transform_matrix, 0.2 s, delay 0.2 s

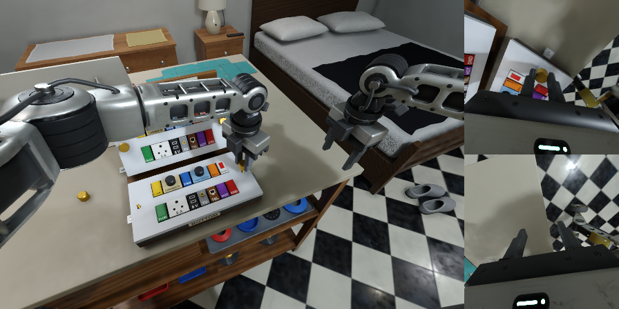R 420 -320 118, 0 0 -100, -96 -26 0, 62. L 460 -90 79, -1 -1 -100, -82 -58 1, 24. Base. Head -8 48. Camera 118 -11 505, 66 -9 -75, -14 -99 0
right matrix: 0.264 -0.964 -0.002 0.420 -0.964 -0.264 -0.001 -0.320 0.000 0.002 -1.000 0.118; gripper: 0.062
left matrix: 0.575 -0.818 -0.006 0.460 -0.818 -0.575 -0.006 -0.090 0.001 0.008 -1.000 0.079; gripper: 0.024
base: 0.000 0.000 0.000
head: -0.140 0.844

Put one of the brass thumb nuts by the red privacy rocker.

right matrix: 0.264 -0.965 -0.002 0.420 -0.965 -0.264 -0.001 -0.320 0.000 0.002 -1.000 0.118
left matrix: 0.575 -0.818 -0.006 0.460 -0.818 -0.575 -0.005 -0.090 0.000 0.008 -1.000 0.073; gripper: 0.000
